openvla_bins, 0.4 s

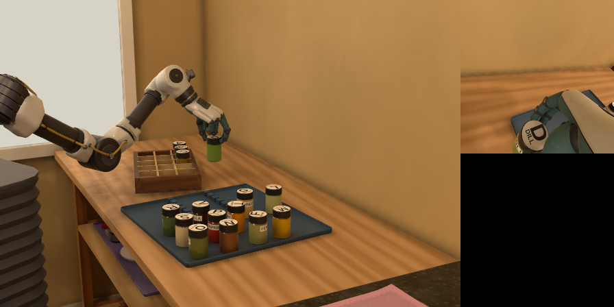R -50 -49 1957, 10 87 49, 95 7 -31, 39, tips 15 20 124, 24 74 125, 6 74 125, -10 43 56, -22 42 51. Base. Camera 637, -1 -96 -26

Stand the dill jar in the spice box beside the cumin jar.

68 115 183 128 128 128 65 128 127 129 128 128 128 128 129 129 128 128 128 128 128 128 128 128 128
